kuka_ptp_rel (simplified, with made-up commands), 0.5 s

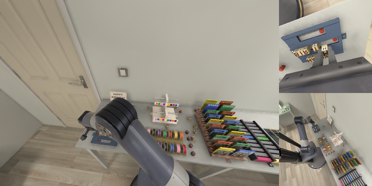R joints -64 52 71 -12 53 -108, 335 481 66, 18 -1 -98, 2 100 0, 17. Torso joints 495. Base. Camera 25 164 729, 76 7 -65, 10 -100 0

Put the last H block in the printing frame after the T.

PTP_REL {A1 -0.05, A2 1.51, A3 0.32, A4 -0.30, A5 -1.79, A6 0.54}
GRIP(0.1)
